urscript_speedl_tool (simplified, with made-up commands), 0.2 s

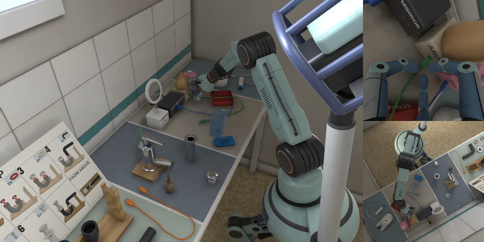R 41 812 1256, -54 77 33, 12 -32 94, 20, tips 0 -18 133, 15 9 132, -16 9 133. Base. Camera 855, -2 62 78, 100 3 0

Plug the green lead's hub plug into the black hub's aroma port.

speedl(in_tool([0.035, -0.003, -0.094, 0.04, 0.05, -0.28]), a=5)
rq_move(220)
set_thumb([0.000, 0.000, 0.000])
set_index([0.000, 0.000, 0.000])
set_middle([0.000, 0.000, 0.000])
set_base([0.000, 0.000, 0.00])
